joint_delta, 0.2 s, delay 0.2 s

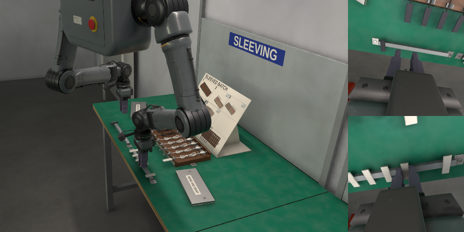R joints 0 27 -73 100 -24 -73 118, 119 -47 25, 0 0 -100, -34 -94 0, 15. L joints -26 -6 13 115 -13 -88 -21, 272 288 116, 0 0 -100, -34 -94 0, 23. Torso joints 639. Base. Camera -681 -1003 809, 65 64 -41, 71 -70 4

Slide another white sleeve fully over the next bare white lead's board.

R468466622504413469472485 L500500500502500498500500 B500500500
